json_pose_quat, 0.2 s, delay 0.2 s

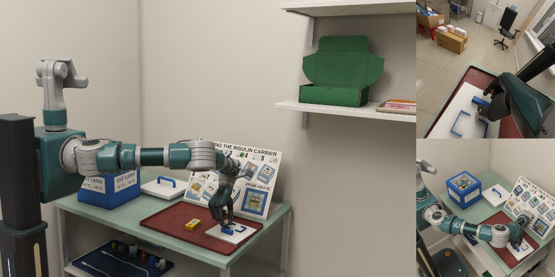R 431 -458 52, -2 -26 -97, -100 9 0, 14, tips 15 26 124, 15 67 126, 6 43 74, -10 41 66, -21 39 60. Base. Camera -716 -1089 677, 83 52 -22, 54 -84 2
{"arm": {"position": [0.431, -0.458, 0.052], "rotation": [0.096, 0.669, -0.732, 0.087], "gripper": 0.014, "thumb": [0.015, 0.026, 0.124], "index": [0.015, 0.067, 0.126], "middle": [0.006, 0.043, 0.074], "ring": [-0.010, 0.041, 0.066], "little": [-0.021, 0.039, 0.060]}, "base": [0.000, 0.000, 0.000]}

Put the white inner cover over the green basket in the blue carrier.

{"arm": {"position": [0.431, -0.457, 0.030], "rotation": [0.097, 0.669, -0.732, 0.086], "gripper": 0.004, "thumb": [0.015, 0.032, 0.124], "index": [0.016, 0.056, 0.126], "middle": [0.006, 0.043, 0.073]}}
